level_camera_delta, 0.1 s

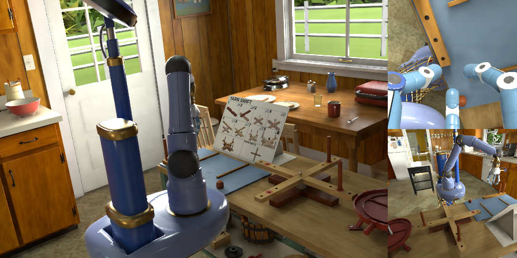R -73 623 1799, 0 100 0, 98 0 -19, 31, tips 0 -24 147, 21 12 147, -20 12 146. Base. Camera 1617, -3 31 95, 99 11 0

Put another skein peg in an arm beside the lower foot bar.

R457503534500500500501t500500500i500500500m500500500 B500500500
